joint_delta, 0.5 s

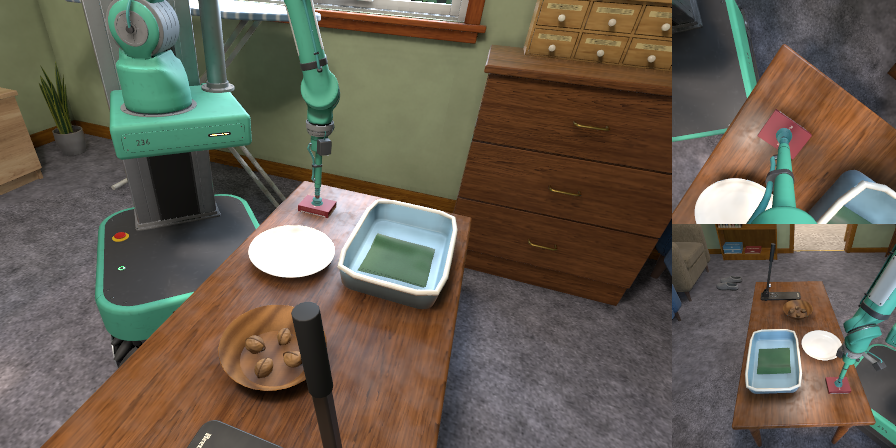R joints -63 15 50 98 -5 19 58, 240 349 457, 0 0 -100, 0 100 0, 0. Torso joints 331. Camera 1123 -33 1022, -75 38 -55, 42 91 5

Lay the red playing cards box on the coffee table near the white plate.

R500500502500500495502540
